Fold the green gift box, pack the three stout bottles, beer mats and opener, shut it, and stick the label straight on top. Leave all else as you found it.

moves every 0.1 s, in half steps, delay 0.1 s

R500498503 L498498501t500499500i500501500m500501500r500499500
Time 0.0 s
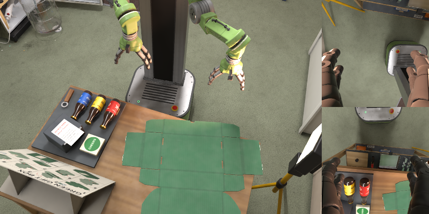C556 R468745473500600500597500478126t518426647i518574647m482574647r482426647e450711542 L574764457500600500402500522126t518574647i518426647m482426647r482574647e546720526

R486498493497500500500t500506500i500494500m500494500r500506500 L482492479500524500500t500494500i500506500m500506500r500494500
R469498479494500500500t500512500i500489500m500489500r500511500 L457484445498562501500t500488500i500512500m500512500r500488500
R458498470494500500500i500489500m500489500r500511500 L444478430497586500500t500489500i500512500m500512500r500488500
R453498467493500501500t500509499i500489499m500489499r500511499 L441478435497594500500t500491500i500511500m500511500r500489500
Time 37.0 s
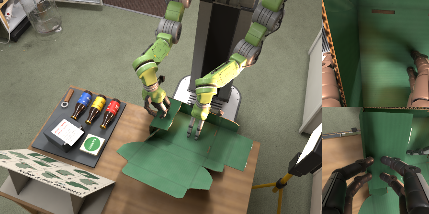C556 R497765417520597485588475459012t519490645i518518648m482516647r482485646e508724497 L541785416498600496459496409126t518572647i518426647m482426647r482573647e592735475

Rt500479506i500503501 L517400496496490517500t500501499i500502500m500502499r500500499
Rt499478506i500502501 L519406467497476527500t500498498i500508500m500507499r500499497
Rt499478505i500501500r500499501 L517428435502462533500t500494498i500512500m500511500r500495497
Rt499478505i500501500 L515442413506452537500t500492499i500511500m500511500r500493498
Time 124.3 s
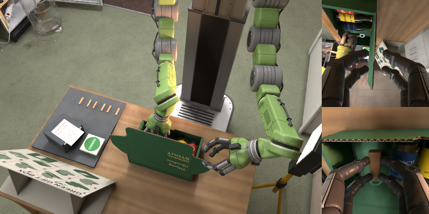C556 R492773389481597488593514467016t519484646i518516647m482512646r482487645e505727473 L539726346427567514482501402025t519521646i518479646m482479647r482521647e592703412

R498498504
R497498505
hold
hold
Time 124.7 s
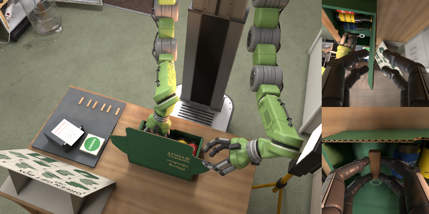C556 R492773390481597488593514467016t519484646i518516647m482512646r482487645e505727473 L539726346427567514482501402025t519521646i518479646m482479647r482521647e592703412

hold
R493518504498500494500
R485536507496500490500
R487538506m500480490r500519491
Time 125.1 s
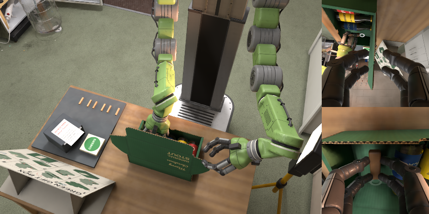C556 R491776390484598487594511467016t519484646i518516647m482512646r482487645e504728474 L539726346427567514482501402025t519521646i518479646m482479647r482521647e592703412

R493528504497500497500t500515494i500478490m500485493r500515494
R498516504t500505498i500492497m500495498r500505498
Rt500499500i500501500m500501500r500499500
Rt500499500i500501500m500502500r500498500
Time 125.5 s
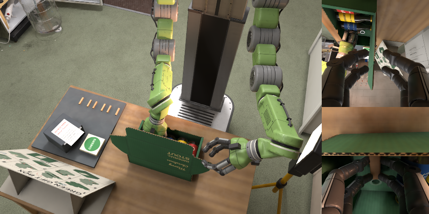C556 R490782390486598486594509467018t519483647i518517647m482513646r482487646e503730476 L539726346427567514482501402025t519521646i518479646m482479647r482521647e592703412

Rt500498500i500502500m500503500r500497500
Rt500498500i500502500m500503500r500497500
Rt500497499i500503499m500504500r500496500
Ri500504500
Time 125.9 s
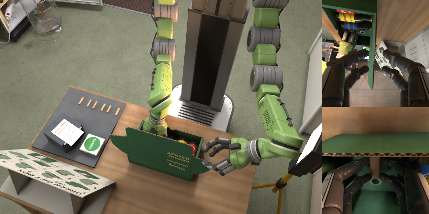C556 R490782390486598486594509467022t519481647i518518647m482515646r482484646e503730476 L539726346427567514482501402025t519521646i518479646m482479647r482521647e592703412

Rt500499500i500504500
hold
Ri500501500
Rm500503500r500498500
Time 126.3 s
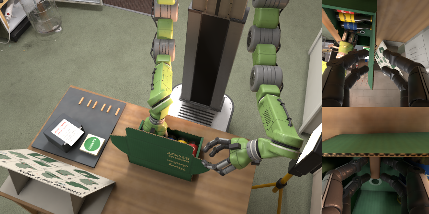C556 R490782390486598486594509467027t519479646i518522647m482518646r482482646e503730476 L539726346427567514482501402025t519521646i518479646m482479647r482521647e592703412

Rm500503501r500497501
Rm500503501
hold
hold
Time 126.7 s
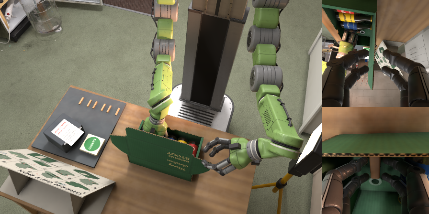C556 R490782390486598486594509467027t519479646i518522647m482520646r482479646e503730476 L539726346427567514482501402025t519521646i518479646m482479647r482521647e592703412

Rm500501500
R498492501t500499500
R500456503
R498418507t500497500i500502500m500503500r500497500
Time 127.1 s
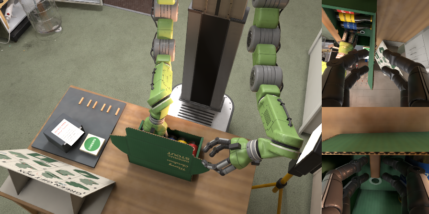C556 R490778391486598486594509467028t519478647i518522647m482521647r482479647e503729476 L539726346427567514482501402025t519521646i518479646m482479647r482521647e592703412

R492398515t500492500i500508500m500508500r500491500
R480398526503496500500t500487500i500513500m500514500r500486500
R452422536504480502500t500483500i500517500m500517500r500482500
R427450545505460503500t500482500i500518500m500519500r500481500
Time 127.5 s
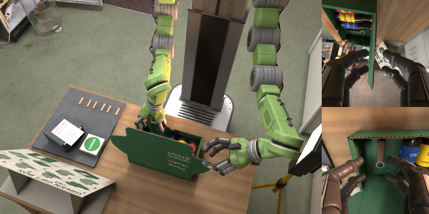C556 R485758395486598485596509473051t519466647i518533647m482533647r482467647e501724477 L539726346427567514482501402025t519521646i518479646m482479647r482521647e592703412

R410474549508442503500t500482500i500519500m500519500r500481500
R402488546510432505500t500483500i500519500m500519500r500482500
R400494537510428505500m500513500
R398496523508428506500
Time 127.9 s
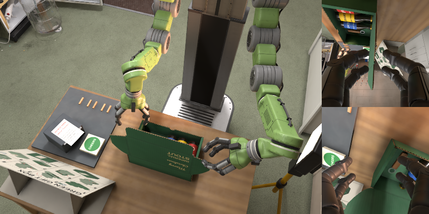C556 R467755403490598485598512514090t519447647i518553647m482553647r482448647e496722481 L539726346427567514482501402025t519521646i518479646m482479647r482521647e592703412

R392496488508432506500
R390500456507434505500
R399514448507432505500
R412530457507430508500
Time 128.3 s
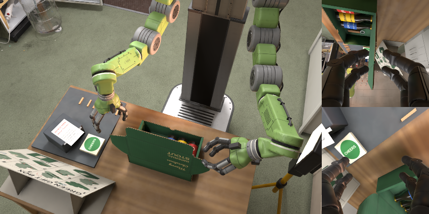C556 R442756397495599488574512566098t519443647i518557647m482557647r482444647e481713470 L539726346427567514482501402025t519521646i518479646m482479647r482521647e592703412

R422536465507428508500
R431534470504432507500
R459520483501458504500
R488506495
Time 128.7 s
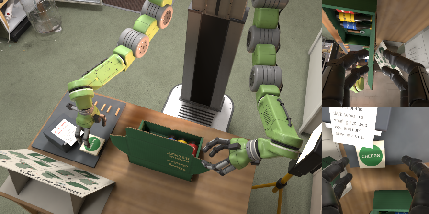C556 R428763391497600491539509592098t519443647i518557647m482557647r482444647e473707463 L539726346427567514482501402025t519521646i518479646m482479647r482521647e592703412

R500498500497498503500
hold
R503502500
R499528493
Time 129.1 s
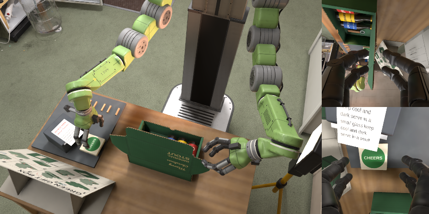C556 R427763390496599490536511593098t519443647i518557647m482557647r482444647e472706462 L539726346427567514482501402025t519521646i518479646m482479647r482521647e592703412

R495550488
R495558488
R496554490
R499542496
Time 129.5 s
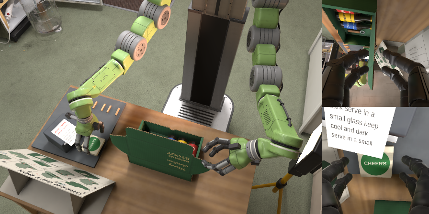C556 R427774388497599491536510593098t519443647i518557647m482557647r482444647e471708460 L539726346427567514482501402025t519521646i518479646m482479647r482521647e592703412

R500526500
R501512504
hold
hold
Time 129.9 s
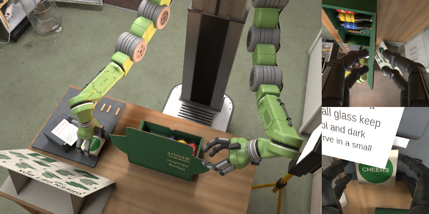C556 R426779387496599490536511593098t519443647i518557647m482557647r482444647e470709459 L539726346427567514482501402025t519521646i518479646m482479647r482521647e592703412

R501498502t500504500i500498500m500498500r500502500
R501498502500498500500t500507500i500496500m500496500r500504500
Rt500506500
R501498502500500500500t500503500i500496500m500496500r500504500
Ri500496500m500496500r500504500
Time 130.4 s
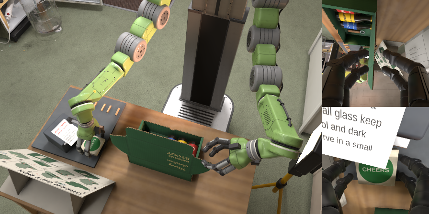C556 R426779387496599490535511593089t519449647i518554647m482554647r482447647e470709459 L539726346427567514482501402025t519521646i518479646m482479647r482521647e592703412

Ri500496500m500496500r500505500
Rt500501500i500496500m500496500r500505500
Rt500502500i500495500m500496500r500505500
Rt500503500m500496500r500505500
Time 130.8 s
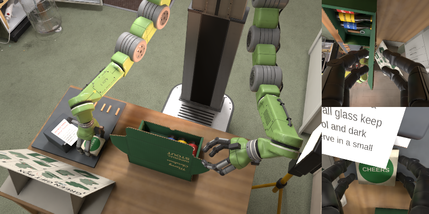C556 R426779387496599490536511593084t519450647i518550647m482549647r482452647e470709459 L539726346427567514482501402025t519521646i518479646m482479647r482521647e592703412

Rt500503500i500495500m500495500r500505500
Rt500503500i500495500r500500499
Rt500503500i500501500m500501500r500499500
Rt500499500i500499500m500499500r500501500
Rt500504500i500493500m500493500r500510500
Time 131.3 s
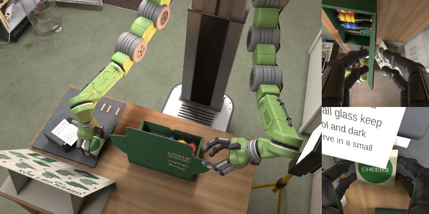C556 R426779387496599490536511593078t519453647i518547647m482547647r482452646e470709459 L539726346427567514482501402025t519521646i518479646m482479647r482521647e592703412

Rt500509500i500484499m500484499r500516499
Rt500512499i500481498m500481498r500520498
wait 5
R503500503
hold
hold
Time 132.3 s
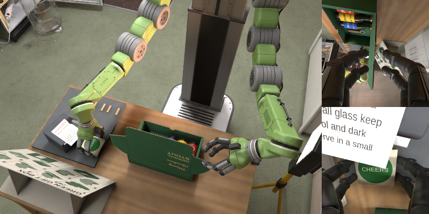C556 R426779387496599490536511593074t519454646i518544646m482545646r482455646e470709459 L539726346427567514482501402025t519521646i518479646m482479647r482521647e592703412

R507478505
R515454508
R535438512500494500500r500515499
R555432518500484500500r500517498
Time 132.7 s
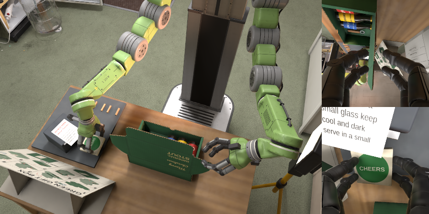C556 R429773388496599490535511593059t519463646i518538646m482539646r482456647e472709460 L539726346427567514482501402025t519521646i518479646m482479647r482521647e592703412

R565442529500464500500
R564458534503444500500
R563468536503434500500
R563472533502430499500
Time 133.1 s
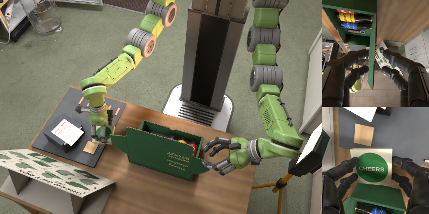C556 R442762394499599489505511599058t519463646i518537646m482539646r482456647e479711467 L539726346427567514482501402025t519521646i518479646m482479647r482521647e592703412

R568480526502430499500
R574490515502430499500
R577494510502428499500
R580494507502428499500
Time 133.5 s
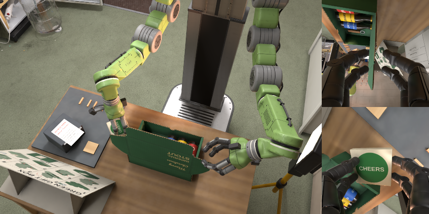C556 R459759399505599490449511585058t519464646i518537646m482539646r482456647e488711474 L539726346427567514482501402025t519521646i518479646m482479647r482521647e592703412

R583496504502434499500
R587498499500440500500
R599500483500454500500
R610504465502466499500
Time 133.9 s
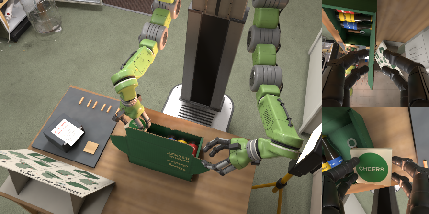C556 R476759399508599493419510558058t519464646i518537646m482539646r482455647e493711476 L539726346427567514482501402025t519521646i518479646m482479647r482521647e592703412

R615504455500472497500
R615506455499474498500
R614506457499474498500
R605512462499478498500
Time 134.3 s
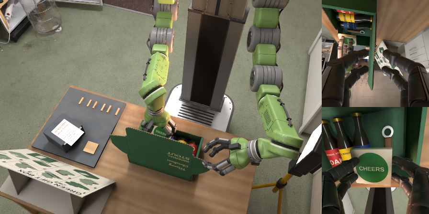C556 R504761388509600497408510537058t519464646i518537646m482539646r482455647e503709467 L539726346427567514482501402025t519521646i518479646m482479647r482521647e592703412

R574532473499486498500
R538552486
R512550495
R499532498i500491499
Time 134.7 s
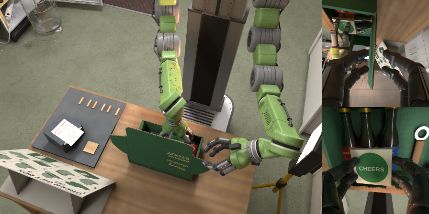C556 R515769384509600498405510531058t519464646i518537646m482539646r482455647e507711463 L539726346427567514482501402025t519521646i518479646m482479647r482521647e592703412

R496516501t500497501i500497500m500495500r500512499
Rt500489501i500507501m500506501r500501500
Rt500484501i500515501m500513501r500493500
Rt500484500i500516500m500515500r500491499
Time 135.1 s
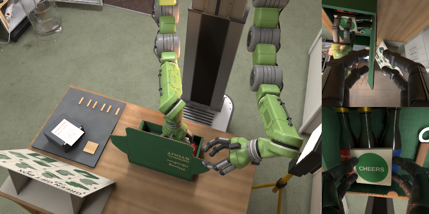C556 R515771384510599496406511531072t519455647i518543647m482543647r482455647e507713463 L539726346427567514482501402025t519521646i518479646m482479647r482521647e592703412

Rt500491500r500490500
Rt500497500i500504499m500505499r500495499
Rm500501500r500499500
Rt500501500
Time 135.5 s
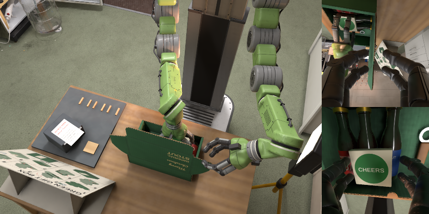C556 R515772384510599497406511532091t519446647i518553646m482554646r482446647e506713464 L539726346427567514482501402025t519521646i518479646m482479647r482521647e592703412

Rr500501500
hold
hold
hold
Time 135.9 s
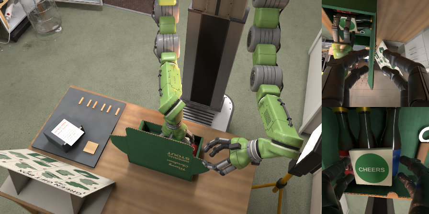C556 R515772384510599497406511532090t519447647i518553646m482553647r482447647e506713464 L539726346427567514482501402025t519521646i518479646m482479647r482521647e592703412

R498498504t500501500
hold
R497500503
R497500503
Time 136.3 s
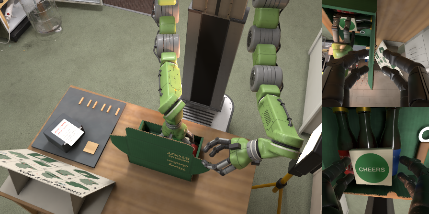C556 R515772384510599497406511532090t519447646i518553646m482553647r482447647e506713464 L539726346427567514482501402025t519521646i518479646m482479647r482521647e592703412

Rt499501500
hold
hold
hold
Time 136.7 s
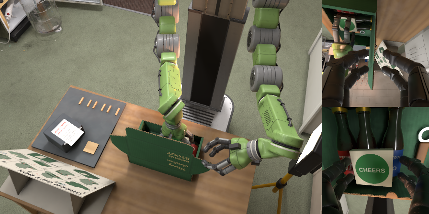C556 R514772384510599497406511532089t518447646i518553646m482553647r482447647e506713464 L539726346427567514482501402025t519521646i518479646m482479647r482521647e592703412

hold
hold
Rt501500500
hold
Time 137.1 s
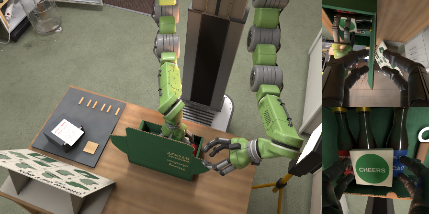C556 R514772384510599497406511532090t518447646i518553646m482553647r482447647e506713464 L539726346427567514482501402025t519521646i518479646m482479647r482521647e592703412

Rt501500501
R500494503t500499501i500502500m500501500r500499500
R504466507
R505438512500504500500i500496500m500497500r500503500
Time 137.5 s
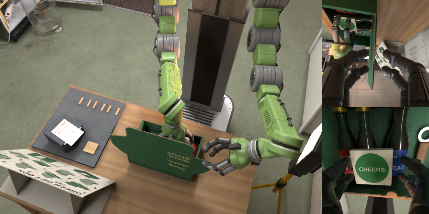C556 R514771384510599497406510532091t519446647i518554646m482554647r482447647e506713464 L539726346427567514482501402025t519521646i518479646m482479647r482521647e592703412

R488438511496528498500t500500499i500490500m500491500r500509500
R465452509492552497500i500487500m500488500r500512500
R451460508489564496500i500487500m500488500r500512500
R448462508492568497500i500488500m500488500r500512500
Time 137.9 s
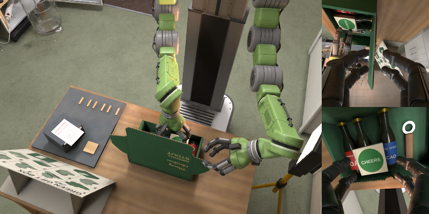C556 R510759386510599490417514554082t518446646i518544646m482545647r482455647e505712467 L539726346427567514482501402025t519521646i518479646m482479647r482521647e592703412

R450464509492566497500i500488500m500488500r500512500
R451462508492566497500i500488500m500488500r500512500
R454462508492566497500i500488500m500488500r500512500
R453462507490566498500i500489500m500488500r500512500
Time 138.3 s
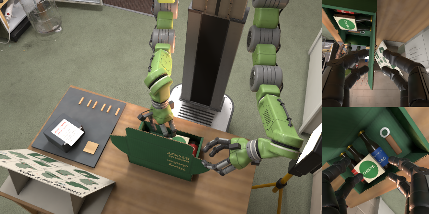C556 R498750387504597478460522589067t518446646i518529646m482530647r482470647e502714473 L539726346427567514482501402025t519521646i518479646m482479647r482521647e592703412

R451464508490566498500t500510500i500497499m500496499r500504499
R451462508492564497500t500507500i500499500m500499500r500501500
R450460506492562497500t500511500i500497500m500497500r500503500
R446456505496556495500t500512500
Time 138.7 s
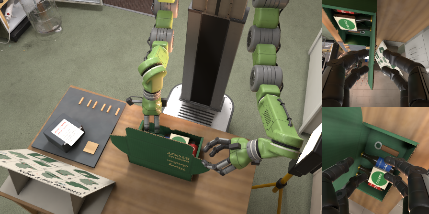C556 R487742387494596471507529595054t518454646i518524646m482525646r482475646e500715475 L539726346427567514482501402025t519521646i518479646m482479647r482521647e592703412

R430442502508540493500t500513500
R417430496518522493500t500512500
R410428485522512492500t500512500
R417436474523508490500t500512500
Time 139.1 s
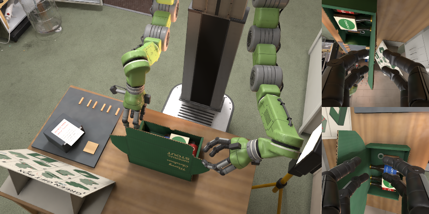C556 R470728386494598483529518594035t518470646i518521646m482521647r482479646e492700464 L539726346427567514482501402025t519521646i518479646m482479647r482521647e592703412

R440462459520504493500t500501500i500496499m500496499r500504499e456400425 Le500500497
R463488445519498494500t500504498i500490497m500490497r500510497e466416421 Le500502497
R475498437516494494500t500503500i500501500m500501500r500499500e468428414
R485500452510496496500t500505499i500498499m500497499r500503499e478450435
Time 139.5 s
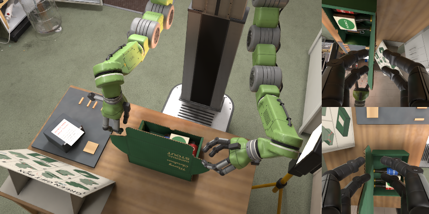C556 R461724377499600498530502595025t518475646i518516645m482516645r482484645e485684452 L539726346427567514482501402025t519521646i518479646m482479647r482521647e592703412

R494500478t500508499i500494498m500494498r500506498
Rt500501501i500504501m500503501r500496501
R502498506t500502500i500499500m500499500r500501500
Rt500498501i500507502m500507502r500493502
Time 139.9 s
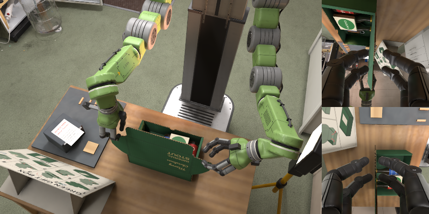C556 R459724372500600501529499596018t518481646i518515645m482515645r482485645e483677444 L539726346427567514482501402025t519521646i518479646m482479647r482521647e592704412

Rm500505501r500496501
hold
hold
R503502503i500501501
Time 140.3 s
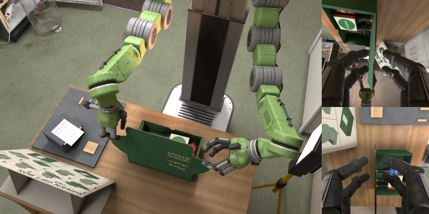C556 R459724372500600500529500596024t518480646i518520646m482521646r482480646e483678444 L539726346427567514482501402025t519521646i518479646m482479647r482521647e592704412

hold
hold
hold
R500498503
R500504503 L500504503
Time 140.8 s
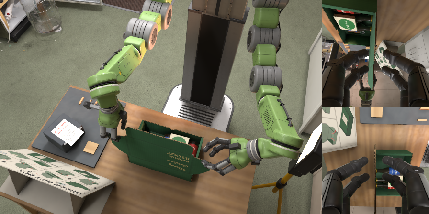C556 R460724372500600500529500596025t518480646i518521647m482521646r482480646e483678444 L539726346427567514482501402025t519521646i518479646m482479647r482521647e592704412

R501524504500498500500 L504524505500504500500
R502542506 L505544506
R502548506 L501550504
R501548504 L498550504
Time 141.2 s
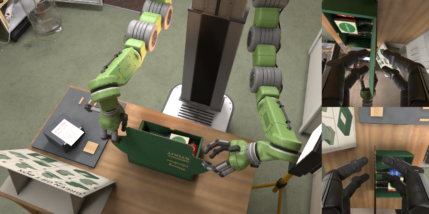C556 R460729372500600500528500596025t518480646i518521647m482521646r482480646e483682444 L540731347427567516480501402025t519521646i518479646m482479647r482521647e592705412

R501546504 L497548505
R501540504t500502500i500496499m500497500r500502500 L495544507t500497500i500503500m500504500r500496500
R501522504t500504500i500494499m500496500r500504500 L497524505t500495500i500505500m500505500r500495500
Ri500495500m500496500 L500506503m500506500r500495500
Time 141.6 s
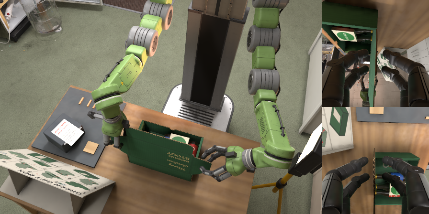C556 R460739372500600501528499596024t518480646i518520647m482521646r482480646e483688445 L539742347427567516480501402025t519520646i518480646m482480647r482520647e592710414

Rt500504500i500496500m500496500r500504500 Lt500495500i500505500m500506500r500495500
Rt500504500i500496500m500496500r500504500 Lt500495500i500505500m500506500r500495500
Rt500504500i500495500m500496500r500504500 Lt500495500i500505500m500506500r500495500
Rt500504500m500496500r500504500 Lt500495500i500505500m500506500r500495500
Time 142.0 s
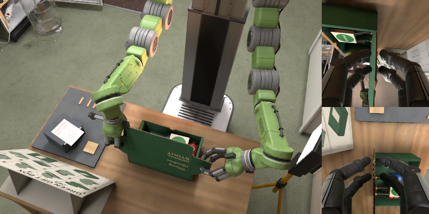C556 R460740372500600500528500596012t518486646i518514646m482515646r482485646e484689445 L539743347427567516480501402011t519513646i518486647m482488647r482514647e592710414

Rt500504500i500496500m500496500r500504500 Lt500495500i500505500m500506500r500495500
Rt500504500i500495500m500496500r500504500 Lt500495500i500505500m500506500r500494500
Rt500504500i500495500m500496500r500504500 Lt499500500i500505500m500501500r500494500
Rt500504500i500495500m500495500r500504500 Lt500499500i500503500m500503499r500497500
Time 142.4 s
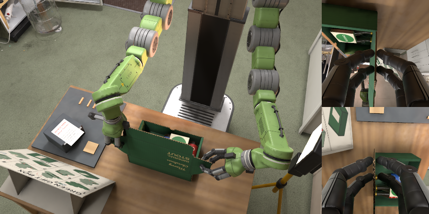C556 R460740372500600500528500596003t518490646i518509647m482511646r482489646e484689445 L539743347427567515480501402001t519508647i518491647m482492648r482508647e592710414

Rt500499500i500499500r500499500 Lt500489494i500515492m500519490r500484491
R498500504m500495500r500499500 Lt500478488i500528482m500532480r500471481
Rt500506497i500490495m500492496r500510496 Lt500473483i500536474m500540471r500463472
Rt500518492i500475487m500479488r500525488 Lr500464474
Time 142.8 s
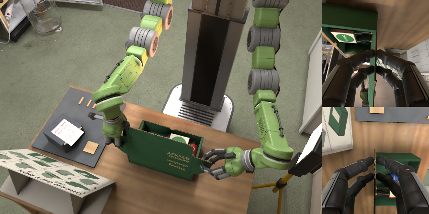C556 R460740372500600500528500596002t518490646i518508647m482507647r482489647e483689445 L539743347427567516480501402000t519507646i518494646m482494647r482507646e592710414

Rt500526485i500464476m500468477r500536477 Li500534476m500538473
R502496506500506500500t500526484i500463474m500466475r500537475 L501498507497496500500
R506498516496526501500 L504500520490478504500
R511498525490548501500m500467476 L506502534487458506500
